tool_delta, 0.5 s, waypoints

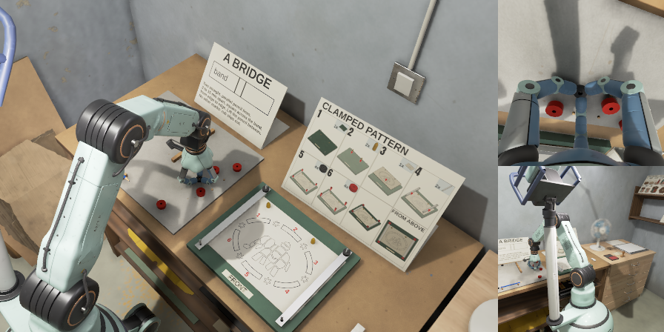R -140 1138 869, 0 100 1, 85 0 52, 14, tips 0 -16 131, 13 8 131, -13 8 132. Base. Camera 1147, 1 78 63, 100 -1 0

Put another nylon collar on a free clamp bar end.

R478498450501500499486t500504498i494496496m506496496 B499500500
